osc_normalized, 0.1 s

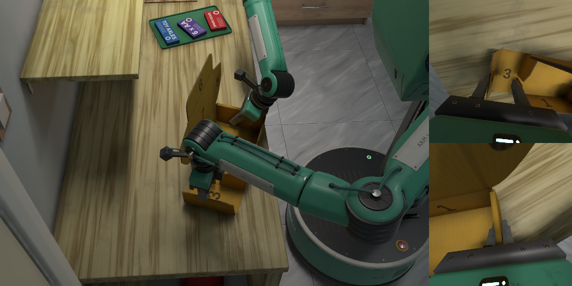R 544 0 26, 50 -20 -84, -38 -93 -1, 9. L 649 278 85, -3 -8 -100, -36 -93 8, 51. Base. Camera 686 908 1048, -5 -63 -78, -100 8 0

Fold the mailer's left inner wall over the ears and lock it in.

[0.000, 0.000, 0.000, 0.000, 0.000, 0.000, 0.87, -0.003, -0.006, 0.004, 0.000, 0.000, 0.000, 0.08, 0.000, 0.000, 0.000]
